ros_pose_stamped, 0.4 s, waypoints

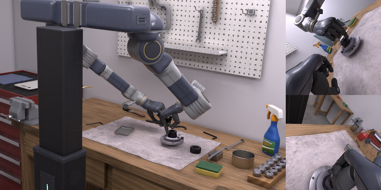R 456 -89 71, 0 -1 -100, -49 87 -1, 0, tips 21 44 80, 17 47 124, 6 43 74, -10 40 66, -22 39 60. L 572 20 56, 30 -41 -86, 9 91 -41, 8, tips 17 -31 106, 18 -64 107, 7 -44 74, -10 -40 66, -21 -39 59. Base. Camera -932 -956 677, 78 57 -26, 60 -80 4
right_pose: {position: {x: 0.4556, y: -0.0893, z: 0.0714}, orientation: {x: 0.254, y: -0.967, z: 0.005, w: 0.002}}
right_gripper: {position: 0.0000}
right_thumb: {thumb_x: 0.0212, thumb_y: 0.0441, thumb_z: 0.0802}
right_index: {index_x: 0.0174, index_y: 0.0465, index_z: 0.1241}
right_middle: {middle_x: 0.0060, middle_y: 0.0434, middle_z: 0.0744}
right_ring: {ring_x: -0.0100, ring_y: 0.0397, ring_z: 0.0664}
right_little: {little_x: -0.0220, little_y: 0.0389, little_z: 0.0600}
left_pose: {position: {x: 0.5717, y: 0.0199, z: 0.0563}, orientation: {x: 0.011, y: 0.964, z: -0.213, w: 0.160}}
left_gripper: {position: 0.0082}
left_thumb: {thumb_x: 0.0171, thumb_y: -0.0308, thumb_z: 0.1060}
left_index: {index_x: 0.0178, index_y: -0.0641, index_z: 0.1073}
left_middle: {middle_x: 0.0067, middle_y: -0.0439, middle_z: 0.0744}
left_ring: {ring_x: -0.0096, ring_y: -0.0399, ring_z: 0.0657}
left_little: {little_x: -0.0210, little_y: -0.0391, little_z: 0.0594}
base: {forward: 0.0000, left: 0.0000, turn_left: 0.000}

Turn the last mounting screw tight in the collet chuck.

right_pose: {position: {x: 0.4577, y: -0.0814, z: 0.0724}, orientation: {x: 0.665, y: -0.747, z: 0.004, w: 0.000}}
right_thumb: {thumb_x: 0.0212, thumb_y: 0.0442, thumb_z: 0.0801}
right_index: {index_x: 0.0170, index_y: 0.0474, index_z: 0.1250}
right_middle: {middle_x: 0.0061, middle_y: 0.0432, middle_z: 0.0746}
right_ring: {ring_x: -0.0100, ring_y: 0.0397, ring_z: 0.0663}
right_little: {little_x: -0.0219, little_y: 0.0389, little_z: 0.0599}
left_pose: {position: {x: 0.5715, y: 0.0206, z: 0.0563}, orientation: {x: 0.011, y: 0.964, z: -0.213, w: 0.160}}
left_gripper: {position: 0.0084}
left_thumb: {thumb_x: 0.0172, thumb_y: -0.0307, thumb_z: 0.1060}
left_middle: {middle_x: 0.0067, middle_y: -0.0440, middle_z: 0.0744}
left_ring: {ring_x: -0.0097, ring_y: -0.0398, ring_z: 0.0657}
left_little: {little_x: -0.0208, little_y: -0.0391, little_z: 0.0595}
base: {forward: -0.0004, left: 0.0000, turn_left: 0.000}
